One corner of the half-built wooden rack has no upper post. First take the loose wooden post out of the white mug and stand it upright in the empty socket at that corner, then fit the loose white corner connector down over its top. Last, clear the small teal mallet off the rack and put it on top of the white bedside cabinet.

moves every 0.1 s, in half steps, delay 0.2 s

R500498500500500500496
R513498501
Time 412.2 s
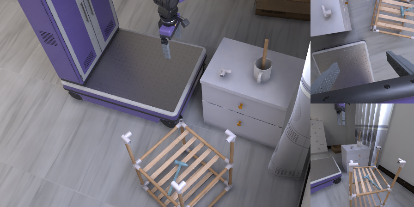C556 R478821537500600500461500408110e533766600

R533498503500500500485
R560500506e535472529
R590502508500500500489e549458544
R610500510e551450554
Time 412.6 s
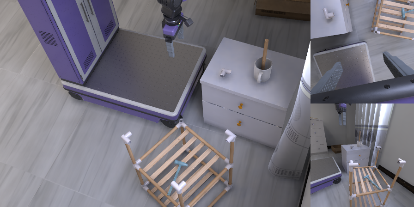C556 R485821537500600500461500408095e537763604

R618500510500500500489e547448556
R621502510e541448553
R621500510500500500489e533450549
R622500511e529452543
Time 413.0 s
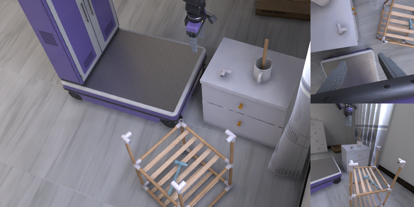C556 R511822539500600500461500408073e547751616

R622502511e526456537
R621502510e523460529
R621500510e519462520
R621500510e519466515
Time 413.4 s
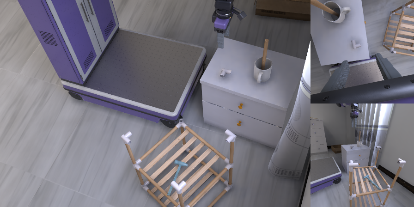C556 R538823541500600500460500408062e553741624

R619502511500500500497e517470508
R615504510e516474501
R611504509e514478494
R588510507500500497500e509488490
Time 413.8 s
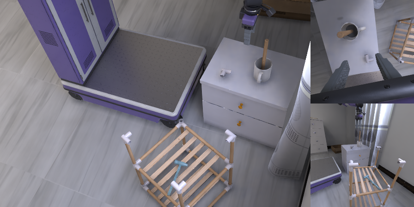C556 R565823544499600500460500408059e557734626

R555518504
R524516500
R507506501
hold
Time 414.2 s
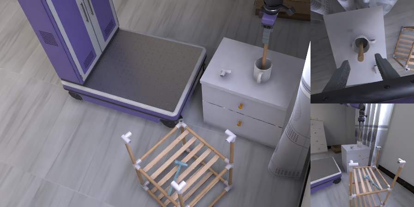C556 R579827545499600500460500408059e558733623

hold
hold
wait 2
R496496499
hold
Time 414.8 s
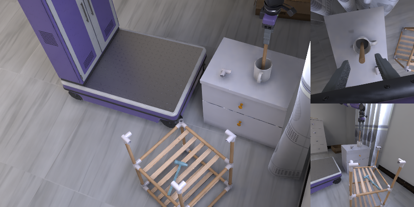C556 R579827545500600500460500408059e558733624

hold
R500500500500500500490
R497518503
R495540506500500500477
R496556504
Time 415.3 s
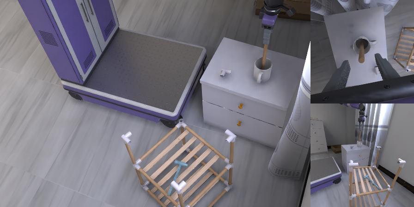C556 R579828545500600500460500408053e558734623

R499562501
R500552500
R500536500
R499518499
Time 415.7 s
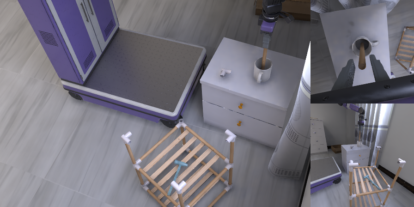C556 R578841546500600500460500408036e555741621

hold
hold
R499496501500500500464
hold
hold
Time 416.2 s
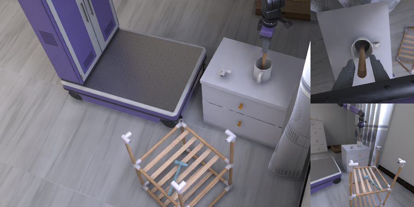C556 R578844546500600500460500408036e554742620

hold
hold
hold
R499478499e509486505
R499452499e515474513
